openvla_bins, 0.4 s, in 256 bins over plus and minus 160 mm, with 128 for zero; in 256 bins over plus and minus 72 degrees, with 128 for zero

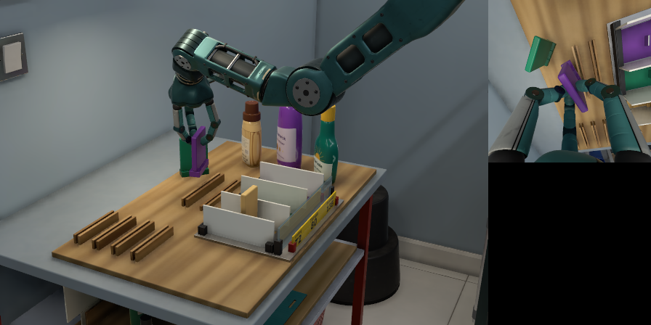R -109 -54 1495, 4 86 50, 26 48 -84, 4, tips 0 -6 149, 17 10 152, -5 3 151. Base. Camera 1519, 0 -92 -38

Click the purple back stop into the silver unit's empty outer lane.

198 112 97 126 141 132 53 128 128 128 128 128 128 128 128 128 128 128 128
